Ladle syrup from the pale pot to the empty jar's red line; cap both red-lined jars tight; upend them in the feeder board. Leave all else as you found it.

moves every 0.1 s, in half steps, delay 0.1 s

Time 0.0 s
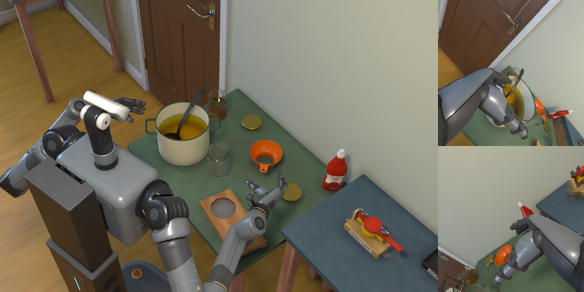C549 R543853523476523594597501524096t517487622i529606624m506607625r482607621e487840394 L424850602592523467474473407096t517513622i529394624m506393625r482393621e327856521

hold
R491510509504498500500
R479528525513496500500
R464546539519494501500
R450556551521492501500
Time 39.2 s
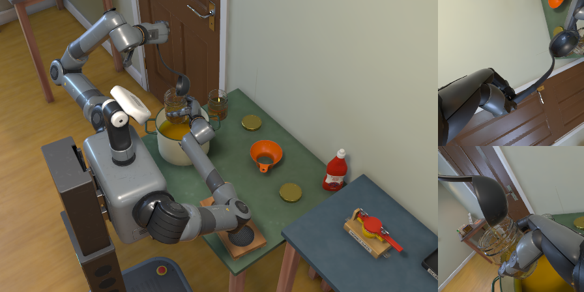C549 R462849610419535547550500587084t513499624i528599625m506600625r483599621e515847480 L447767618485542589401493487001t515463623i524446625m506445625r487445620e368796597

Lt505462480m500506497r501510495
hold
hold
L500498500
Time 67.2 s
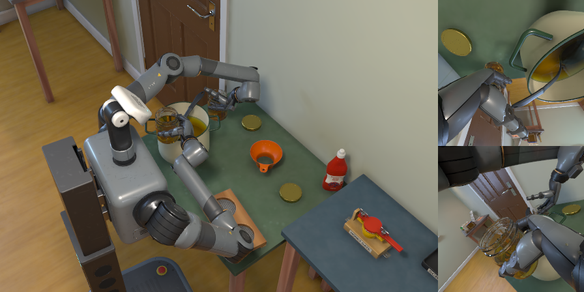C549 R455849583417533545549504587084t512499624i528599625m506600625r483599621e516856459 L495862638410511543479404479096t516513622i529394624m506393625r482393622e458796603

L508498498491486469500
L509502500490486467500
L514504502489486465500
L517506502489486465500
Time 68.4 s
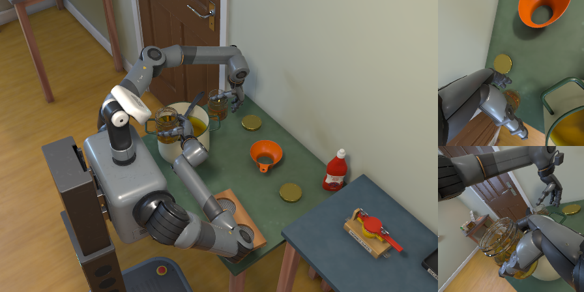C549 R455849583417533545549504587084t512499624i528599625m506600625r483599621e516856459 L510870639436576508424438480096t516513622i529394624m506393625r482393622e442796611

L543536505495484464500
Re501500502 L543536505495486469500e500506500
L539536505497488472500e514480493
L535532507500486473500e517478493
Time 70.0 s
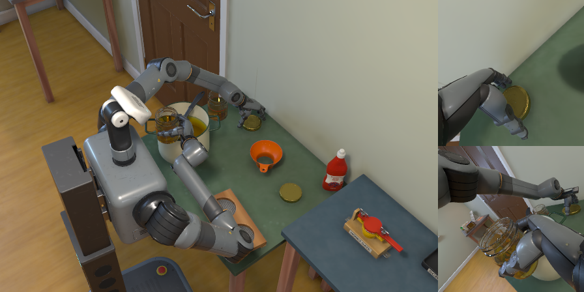C549 R455849583417533545549504587084t512499624i528599625m506600625r483599621e516856459 L540899645500600500414501450096t516513622i529394624m506393625r482393622e452803607

L500498500
L500496504
L502494508
L501494511
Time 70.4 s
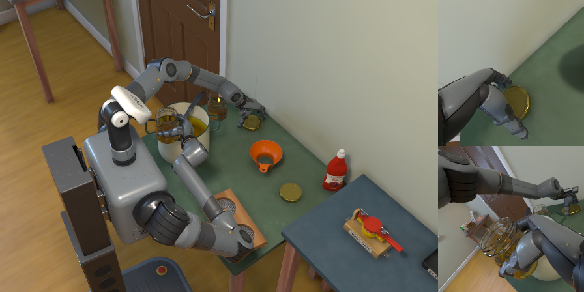C549 R455849583417533545549504587084t512499624i528599625m506600625r483599621e516856459 L541899646500600500414500450096t516513622i529394624m506393625r482393622e451803607

L503496510
L501502506
L500508500
L499510498
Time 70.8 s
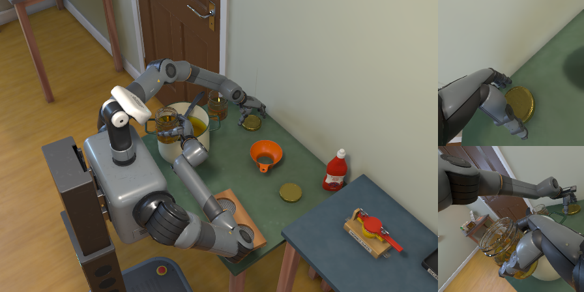C549 R455849583417533545549504587084t512499624i528599625m506600625r483599621e516856459 L541899648500600500414500450096t516513622i529394624m506393625r482393622e451805607

L499510498
L500510500
L500510500
L499510498498500501500
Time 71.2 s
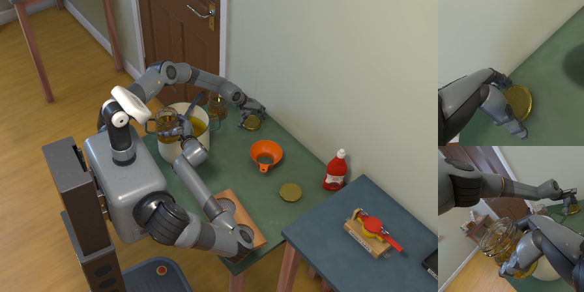C549 R455849583417533545549504587084t512499624i528599625m506600625r483599621e516856459 L541901648500600500414500450096t516513622i529394624m506393625r482393622e451807607

L499510498
L499510498
R499498498 L499498498
hold
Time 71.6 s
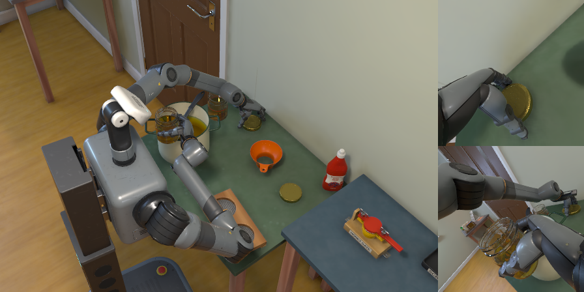C549 R455849583417533545549504587084t512499624i528599625m506600625r483599621e516856459 L541903648500600500414500450096t516513622i529394624m506393625r482393622e452809606

hold
hold
hold
hold
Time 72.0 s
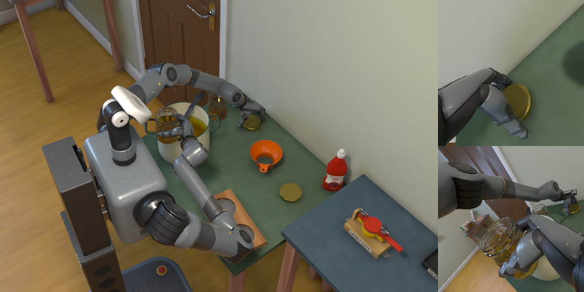C549 R455849583417533545549504587084t512499624i528599625m506600625r483599621e516856459 L541903648500600499414500450096t516513622i529394624m506393625r482393622e452809606

L500500500t501499501i500501501m500501500r500501500
Lt500494502i499506501m500507500r501506500
Lt500489502i499511501m500512500r501511499
Lm500512500r501510499
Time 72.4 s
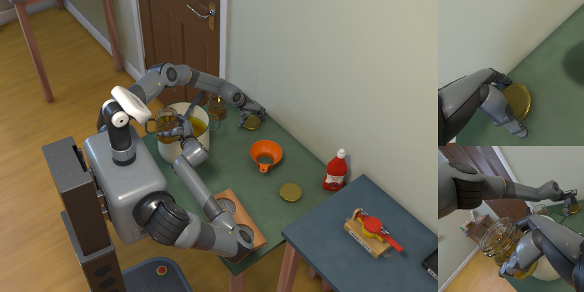C549 R455849583417533545549504587084t512499624i528599625m506600625r483599621e516856459 L541903648500600499414500450096t517511622i529397624m506394625r482396622e452809606

Lm500505500r500504500
Lt500497501i500502501m500500501r500504500
Lt501478503i499511502m500505501
Lt502460500i498522501m500510500
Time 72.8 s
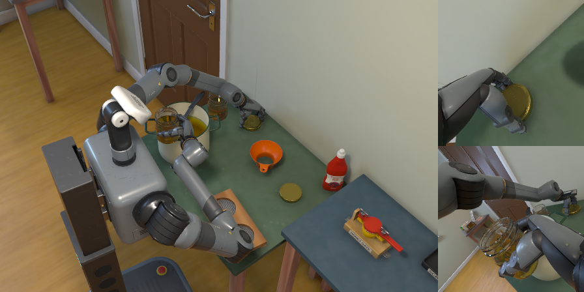C549 R455849583417533545549504587084t512499624i528599625m506600625r483599621e516856459 L541903648500600500414500450086t516506623i528403625m506403625r483405621e452809606

Lt503451496i498528500m500514499
Lt503453496i498528500
Lm500515499
Lt505455496i498529500
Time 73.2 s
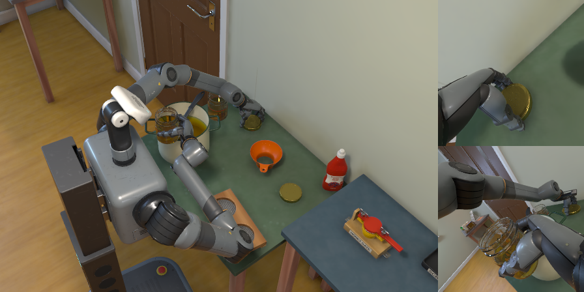C549 R455849583417533545549504587084t512499624i528599625m506600625r483599621e516856459 L541903648500600499414500450082t515501624i528403625m506402625r483408621e452809606

Lm500516499
hold
hold
Lt507455496
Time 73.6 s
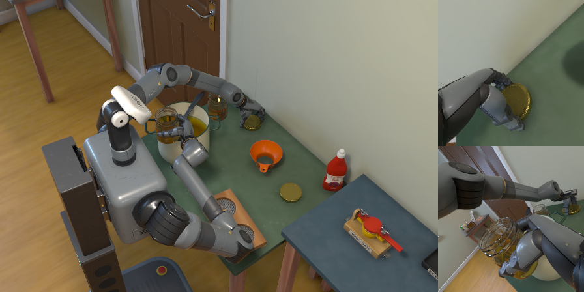C549 R455849583417533545549504587084t512499624i528599625m506600625r483599621e516856459 L541903648500600499414500450082t514501624i528403625m506402625r483408621e452809606

hold
L500500500
hold
L500500500
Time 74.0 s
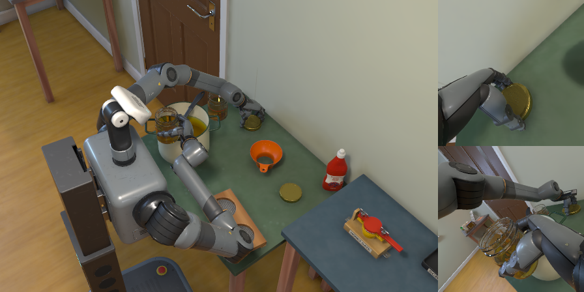C549 R455849583417533545549504587084t512499624i528599625m506600625r483599621e516856459 L541903648500600499414499450082t516502624i528403625m506402625r483408621e452809606

hold
hold
R525486496 L499482498
R551474494 L499460494502504499500
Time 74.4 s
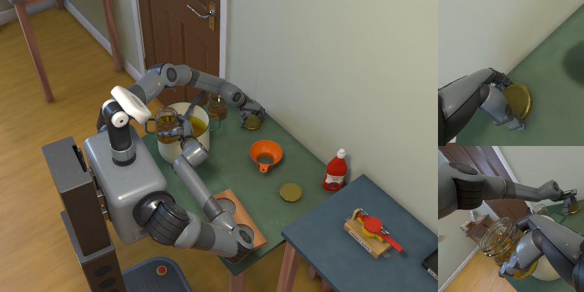C549 R455849583417533545549504587084t512499624i528599625m506600625r483599621e516856459 L541903648500600499414499450082t516502624i528403625m506402625r483408621e452809606

R575472488500502500500 L499442480502512499500
R586478484500504500500 L496438462500520500500
R593494483500504500500 L489438445500528500500
R595512482502506499500 L486440430500532500500
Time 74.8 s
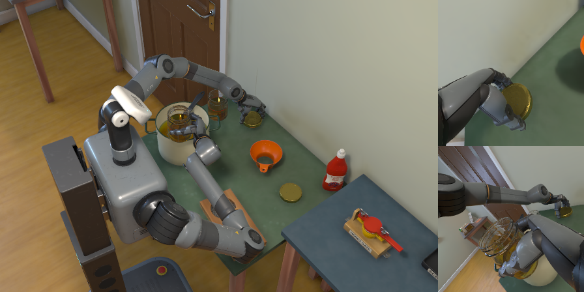C549 R469845581418533546550505586084t512499624i528599625m506600625r483599621e525848454 L540893644500600500410500457082t517501624i528403625m506402625r483408621e448799608

R593530483500506500500 L481444420498534501500
R588540483500506500500 L475448414498536501500
R583550482500506500500 L472452411498536501500
R578558482500506500500 L470456407498536501500
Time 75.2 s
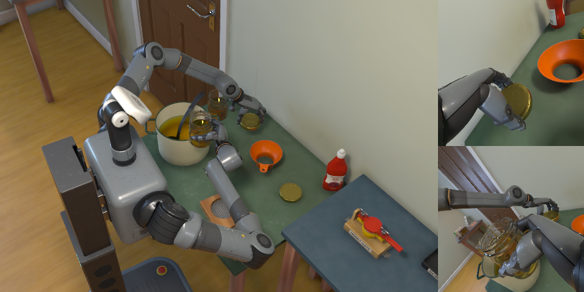C549 R489851578420533550554504584084t512499624i528599625m506600625r483599621e531839445 L536882628500600501402500481082t517501624i528403625m506402625r483408621e439788611

R572566483499506498500 L466460405498536501500
R566572484499506498500 L463464407498536501500
R555578485500506500500 L460470406498536501500
R544582484500506500500 L458474407498536501500
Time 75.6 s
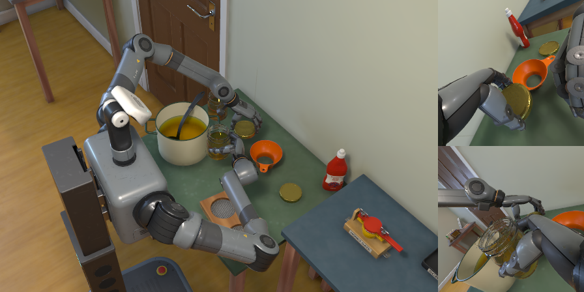C549 R505865575422533553558504582084t512499624i528599625m506600625r483600621e533834441 L530874608500600501400500507082t517501624i528403625m506402625r483408621e431782612

R525584487500506500500 L457478409498536501500
R513582491499506498500 L454484407496538502500
R506570499t507548496i498477501m500489499r500495500 L448496405496538505500t511456497m500519500r501508500
R497554499500502500500 L452502421496534502500t505463492i499514497m499532499
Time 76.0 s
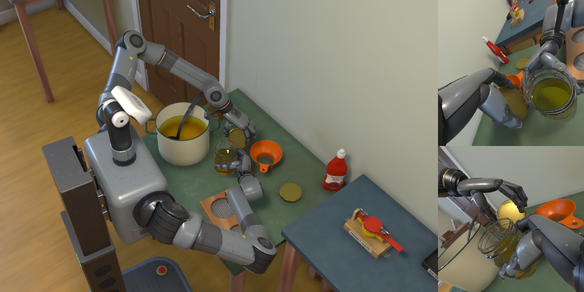C549 R512884572425533556561505579083t511498624i528596626m506598626r483598621e531839441 L521869589500600501406500533067t516492625i526422626m506394623r483408621e424780612

R496538500 L456506433496530502500t499522500i501488500m500505501r501508500
R496522502i498475501m500488500r500493501 L462508448498524501500t497535502i502480500m500493501r500499500
L478506471500514500500t497535502i502478500m500486501r499493500
R499498498 Lt499517500
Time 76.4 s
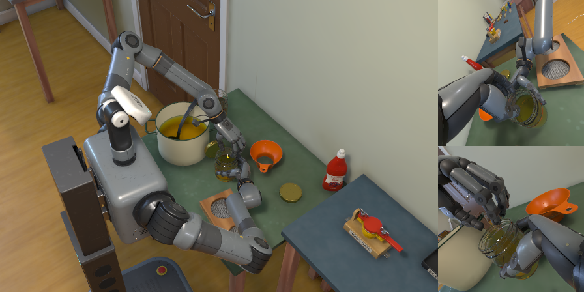C549 R512893573425533557562504579083t510498623i528597625m506599625r483599621e529843443 L512871575499600501415499553045t518481624i527421625m506418625r484416621e421781613

hold
R500498500 L500500500500500500500
hold
hold
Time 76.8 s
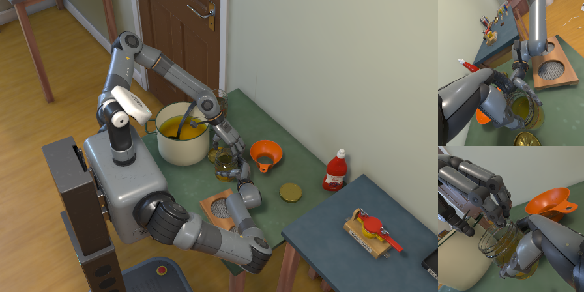C549 R512893573425533557562505578083t510498623i528597625m506599625r483599621e529843443 L512871573500600501416499555073t517498624i528409624m506409624r483408621e421782613

R499496498 L499498498
Lt500502500i500498500m500498500r500498500
L509490495t500508500i501492500m500492500r499492500
L522482491t500512499i501490501m500487500r499488500
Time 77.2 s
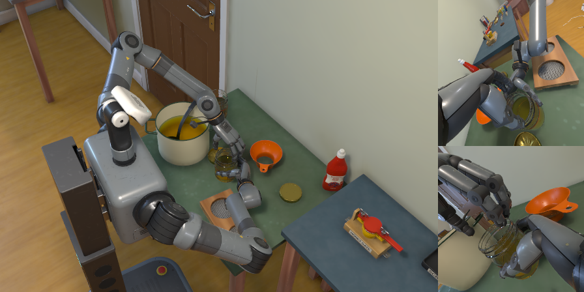C549 R512893573425533557562505578083t510498623i528597625m506599625r483599621e529843443 L512871573500600501416499555074t517499624i528408624m506408624r483408621e421782613

L547488482t500512498i501491500m500487500r499488500
L570502475500498500500i501493499
L587514468
L596520463r500499500
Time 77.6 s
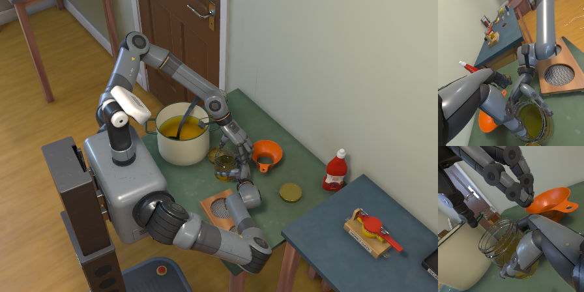C549 R511893573425534557562505578083t510498623i528597625m506599625r483599621e529843443 L521869570499600501416499555096t516512622i529396624m506394625r482394621e431781611

L600522462
L600520463499498498500
L599522464
L599528464501498497500
